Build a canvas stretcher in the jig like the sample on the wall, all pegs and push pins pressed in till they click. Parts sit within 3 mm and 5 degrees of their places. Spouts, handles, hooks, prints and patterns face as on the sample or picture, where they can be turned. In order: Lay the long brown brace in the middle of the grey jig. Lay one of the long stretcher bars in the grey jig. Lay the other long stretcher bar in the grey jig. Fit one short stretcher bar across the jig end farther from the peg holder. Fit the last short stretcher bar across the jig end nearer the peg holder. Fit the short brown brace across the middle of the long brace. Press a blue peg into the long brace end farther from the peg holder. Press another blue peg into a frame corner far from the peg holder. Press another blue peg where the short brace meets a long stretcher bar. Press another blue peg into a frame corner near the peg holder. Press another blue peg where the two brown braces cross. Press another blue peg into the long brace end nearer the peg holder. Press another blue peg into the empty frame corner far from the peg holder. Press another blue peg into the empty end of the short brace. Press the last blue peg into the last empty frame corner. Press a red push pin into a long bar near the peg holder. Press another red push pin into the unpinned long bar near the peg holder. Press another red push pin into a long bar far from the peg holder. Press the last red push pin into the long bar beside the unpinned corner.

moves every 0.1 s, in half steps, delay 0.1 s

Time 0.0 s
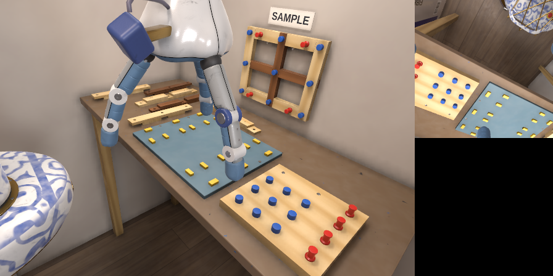C531 R497537313501600500434501575142t500418647i571541647m429541647e417462325

hold
B502502500
B509505500
B518511499
B527517499
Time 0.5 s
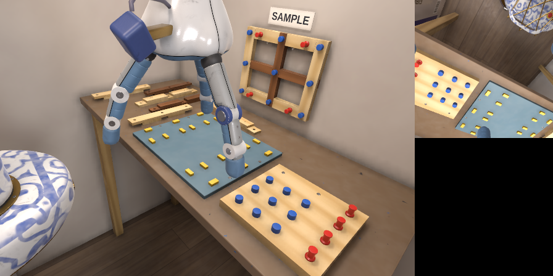C531 R498536315501600500434501575142t500418647i571541647m429541647e418462327

B534522499
B539525499
B543527499
B545529499
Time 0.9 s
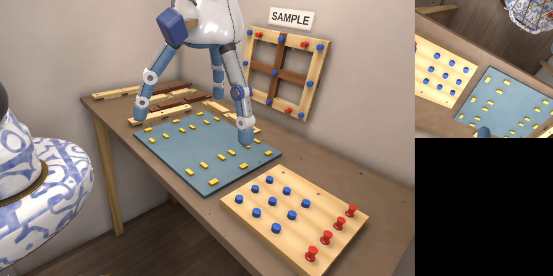C531 R503537332501600500434501575142t500418647i571541647m429541647e422462342

B545529499
B543528499
B540525499
B535522499
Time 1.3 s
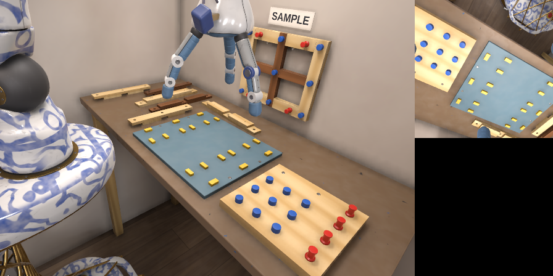C531 R509537352501600500434501575142t500418647i571541647m429541647e428462363

B528518499
B520513499
B511507499
hold
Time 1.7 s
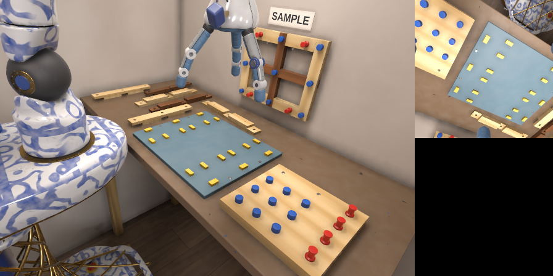C531 R512537364501600500434501575142t500418647i571541647m429541647e432462377

hold
hold
hold
hold
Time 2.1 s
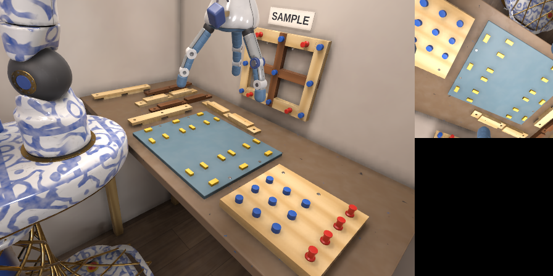C531 R512537364501600500434501575142t500418647i571541647m429541647e433462378

hold
R494512532500498500500t500503500i498499500m502499500
R487526566500494502500t500508500i493496500m507496500
R483534593499492504500t500512500i490494500m510494500
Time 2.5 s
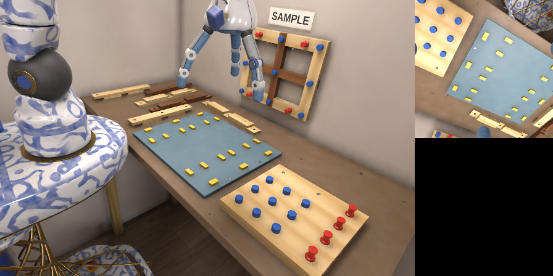C531 R512538368501600500434500575142t500420647i569540647m431540647e432462378

R480538602499492504500t500510500i491495500m509495500
R479542608499490504500t500508500i491495500m509495500
R479542608499488504500t500506500i491495500m509495500
R479540608499486506500t500505500i491495500m509495500
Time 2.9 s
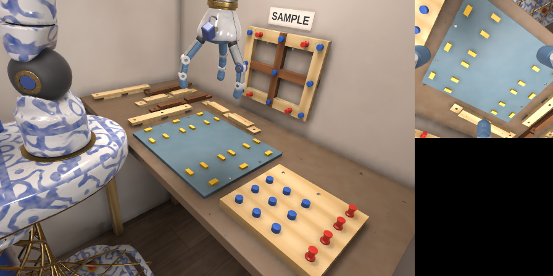C531 R508547390497600498429499570116t500434647i557533647m443533647e431462381

R481540608499486506500t500505500i491495500m509495500
R480542610499486506500t500507500i491495500m509495500
R481542608501486504500t500508500i491494500m509495500
R481540608501486504500t500508500i490494500m510494500
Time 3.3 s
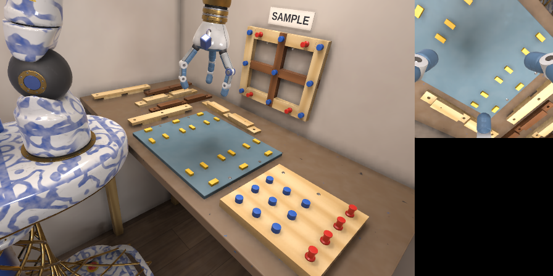C531 R503555412493600496422497563093t500441647i546527647m454527647e437463385

R479540608499486506500t500508500i490494500m510494500
R480542610499486506500t500508500i489494500m510494500
R481542608499486506500t500508500i489494500m511494500
R481542608499486504500t500511499i495497499m505497499
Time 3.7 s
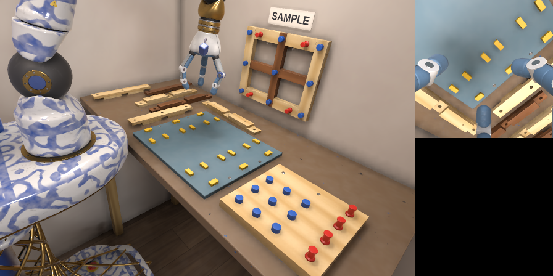C531 R499564435490599494416495554068t500452647i534519647m466520647e446467393

R481542608499486504500t500512499i496498499m505497499
R481542608499486504500t500512500
R479540608499486504500t500509498i484491495m515491495
R481540606499488504500t500501500i499499500m501500500
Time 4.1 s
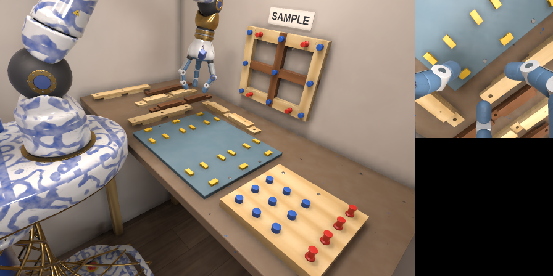C531 R495573458487599491411492546049t500466646i528516646m473516646e456474405

R481542608499488504500t500505499i496498499m504498499
R482542610499488504500t500500501i507504502m494504502
R481542608498488502500
R481544608498490502500
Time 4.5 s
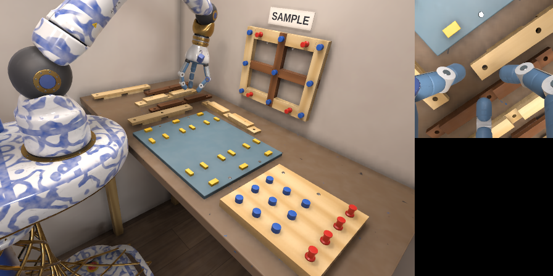C531 R491581480484598487408490538042t500469646i525514646m475514646e463487421

R483546604498492502500
R486550580
R491548553502498500500
R499530523
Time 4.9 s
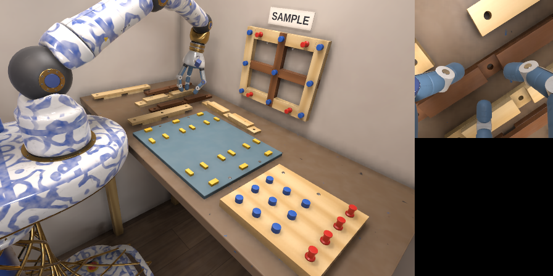C531 R487591499483597485406489533047t500468646i528516646m473516646e464505437

R502510508
hold
hold
hold
hold
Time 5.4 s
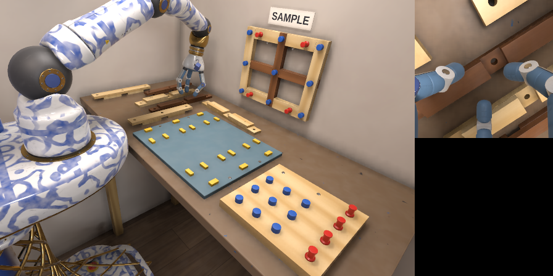C531 R487594501484598486406489533047t500468646i528516646m473516646e464509440

R507518503
R512536508
R511544506
R504536501
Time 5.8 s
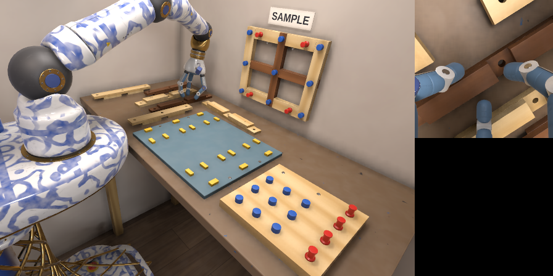C531 R489599502483598485406489533047t500468646i528516646m473516646e465512441

R500520500
hold
hold
R500502500t500502500i498499500m501499500
Rt500508500i493496500m506496500
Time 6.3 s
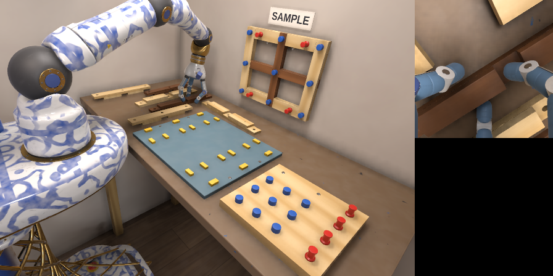C531 R489602502484598486406489533047t500469646i528516646m473516646e466515442

Rt500511500i490494500m509494500
Rt500511500i490494500m509494500
Rt500502499i494497498m503498499
Rt500506496i487493494m510494494
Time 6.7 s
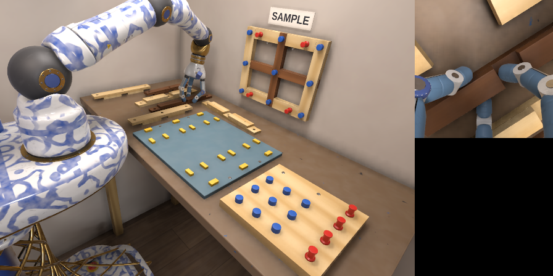C531 R489602502484598485406489533033t500478647i523513648m479513647e466515442

Rt500512493i480489489m517489490
Rt500513494i480489490m518489490
Rm516489491
Ri484491492
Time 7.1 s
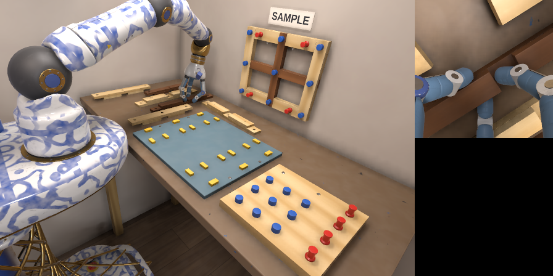C531 R489602502483598485406489533027t500479645i519510645m482513645e466515442

Ri485492492
Rm514488492
hold
R500498500
R500480500
R500460502i490495495m514486491
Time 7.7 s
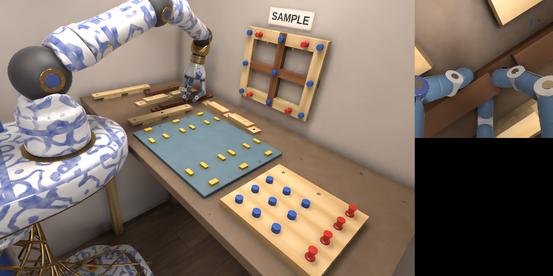C531 R489602502483598485406489533025t500479645i516508644m482513645e466515442

R500448500
R500452500
R500468500
R500488500t500513494i491495496m514485491
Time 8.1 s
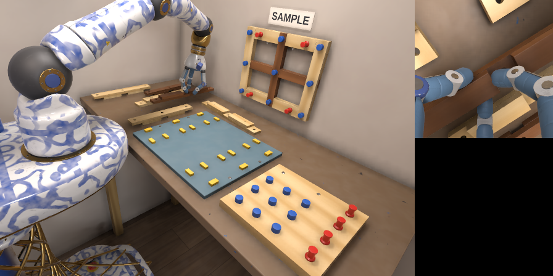C531 R489592502484598486406489533025t500479645i516508644m482512645e465510440

hold
hold
R504492479500506500500
R509488455500514500500m513484491
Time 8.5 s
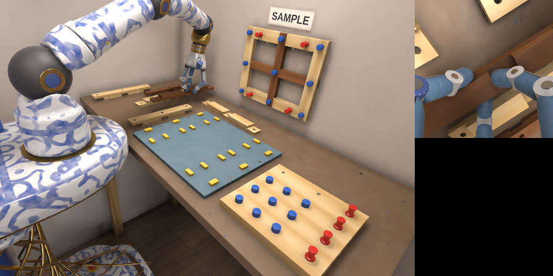C531 R489592502484598486406489533025t500479645i516508644m481512645e464510440

R516488431500524500500
R518494421500532500500
R520496418498538500500
R518496421498540500500i493496497m514484491
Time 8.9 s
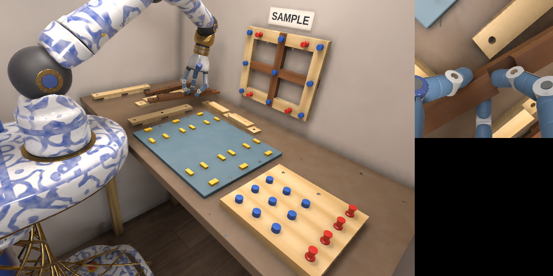C531 R492590488482598489414489550025t500478645i515508644m481511645e466499431

R517498425498538500500
R516498429500538500500t499514493m514484490
R516498431500540500500
R517498433498540500500
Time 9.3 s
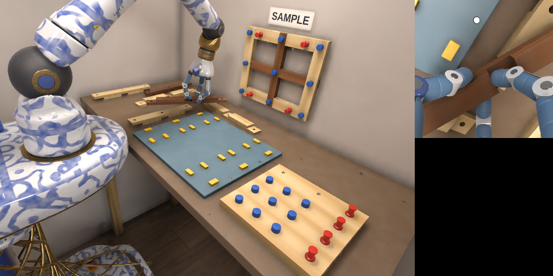C531 R496590473479598495432489572025t500478645i515508644m480511645e467490420

R515498436498538500500t499515493i494496497
R514498438498538500500
R513498436500538500500t499515493i495496497
R513498436500538502500
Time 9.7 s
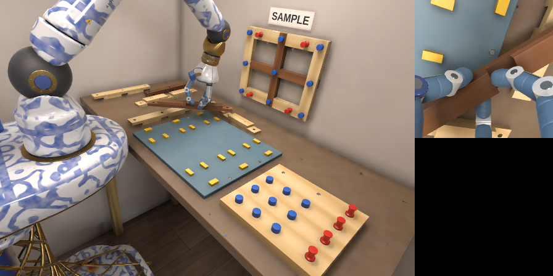C531 R499590460479598500455490589025t500478645i515508644m480511645e466484412

R515498436498538502500t499515493i496497498m515483489
R515498436498540500500
R513498436498538500500t499514494m514483490
R514498432498538500500
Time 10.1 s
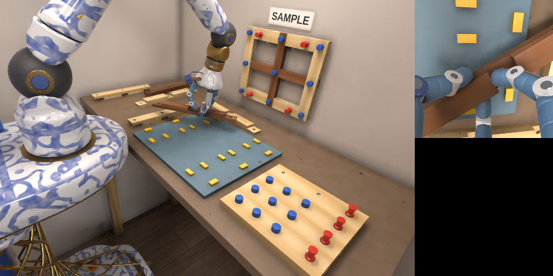C531 R502590446479598506481490598025t500478645i516508644m481511645e464479404

R516498431498538500500
R516498427500540500500t499515493i497497499
R517498423500538500500
R518500417500538500500
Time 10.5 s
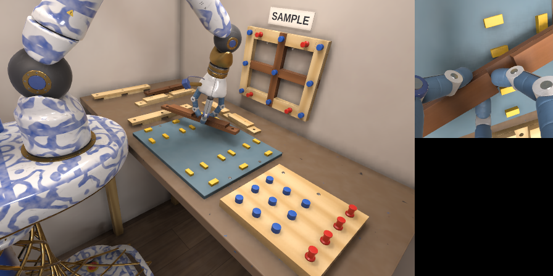C531 R505590432482598512509490599025t500478645i516508645m480510645e462476397

R519504412498534500500
R519510412498528500500
R515524436498518500500
R508534462
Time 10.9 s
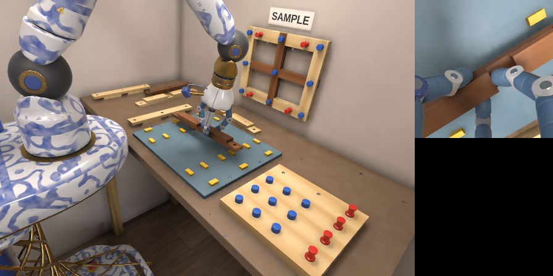C531 R509591414485598515531490594025t500478645i516508645m480510645e461474390

R503526485
hold
hold
hold
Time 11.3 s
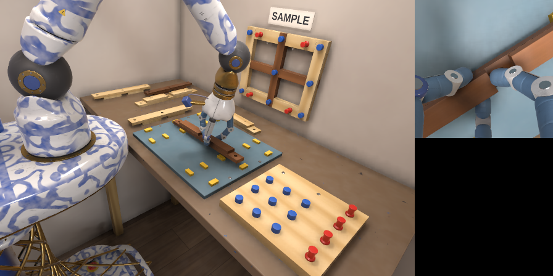C531 R510595411485598515533491594025t500478645i515507644m480510645e464476389

R507504505506498501500
R512510508513496501500
R509516506511496502500t499515493i498499499
R502518502t499514493
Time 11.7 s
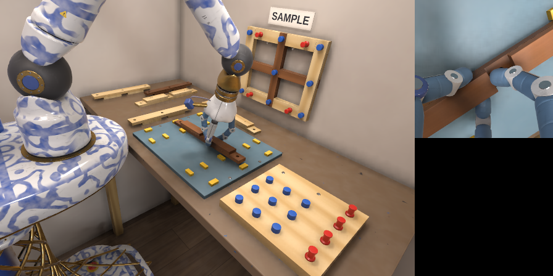C531 R511597412483597520531486594025t500478645i515507645m480510645e466477388

R498510500t499515493
Rt499514494i498499499m513484491
hold
hold
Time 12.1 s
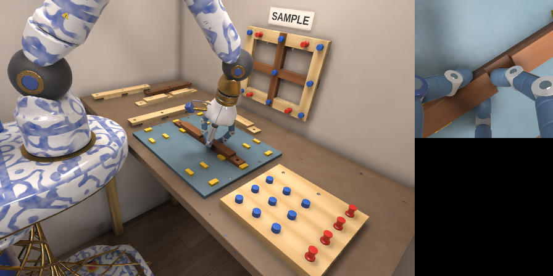C531 R511599412483596521531485594025t500478645i516507644m480510645e468478387

Rt499511495i499499499m511487493
R500500500t500504499i499500500m504496498
Rt500499500i500501500m499500500
R500498500t500499500i501501500m499500500
R500496500t500498500i502501500m499500500
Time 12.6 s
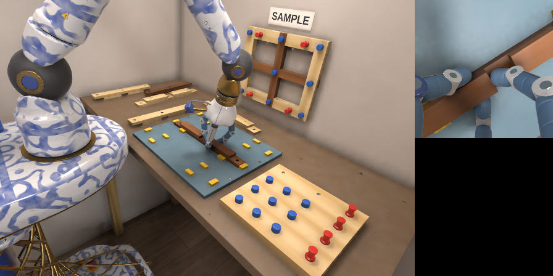C531 R511599412483596521531485594027t500476646i516508645m479511645e468478387

Rt500498500i503501500m499501500
Rt500494500i507504501m495503500
R500498500t500494500i509506501m494504500
Rm496503501
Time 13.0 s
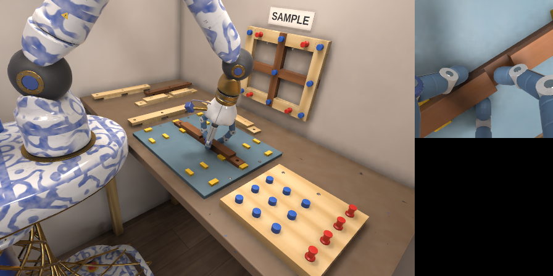C531 R511598412483596521531485594037t500471646i521511645m476513645e468478387

Rt500498501i505504501
R500496500t500497501i505504501m497502501
R500474502500504500500t500496501i505504501m496502501
R504452507498510500500m496502500
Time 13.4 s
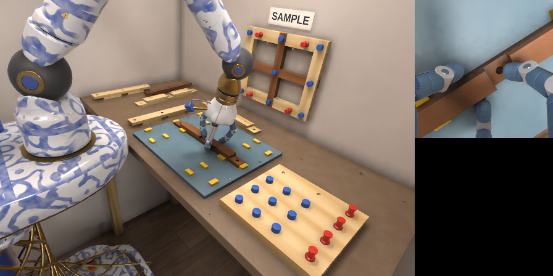C531 R511598412483596521531485594049t500467647i528516646m472516647e468478387

R508454519496522499500t500498500
R512472530494532499500
R515490534492538500500i501500500
R515496534492540500500
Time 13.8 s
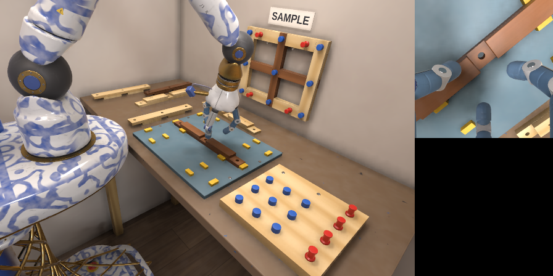C531 R513590417487597520547488587055t500464647i531518647m469518646e463474389

R515500532492540500500
R515500532492538500500
R514500530492538500500
R512500528494540501500
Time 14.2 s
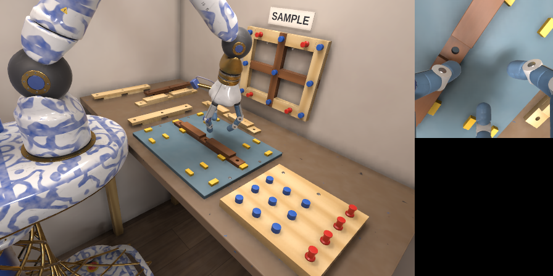C531 R516590423492598517570493572055t500464647i531518647m469518646e462475394

R512500526494540501500
R512500526492538502500
R512500526493538504500
R512500526495538503500
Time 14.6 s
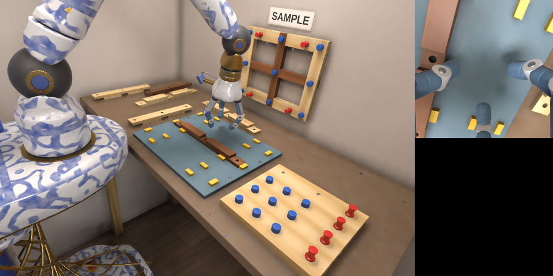C531 R519590429495599514587497549055t500464647i531518647m469518646e462476400

R512500526495540503500
R512498526493538504500
R511500524493540506500
R513500524495540505500
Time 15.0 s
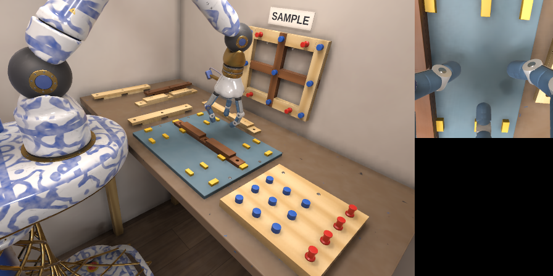C531 R521590434496599511597502523055t500464647i531518647m469518646e462478406

R513500526497538505500
R512500526497538505500
R512500526495540507500
R512500526495538507500
